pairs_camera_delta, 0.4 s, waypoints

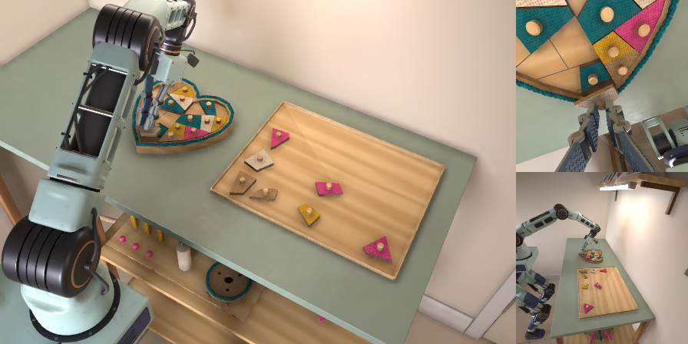R -275 -130 1280, -34 84 42, 76 51 -40, 13. Base. Camera 974, 4 -66 -75

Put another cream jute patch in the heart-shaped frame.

position x=-1 y=+10 z=+11 rotation rx=+0.1 ry=+0.1 rz=-0.1 grip=-13 | base forward=+0 left=+0 turn_left=+0.0
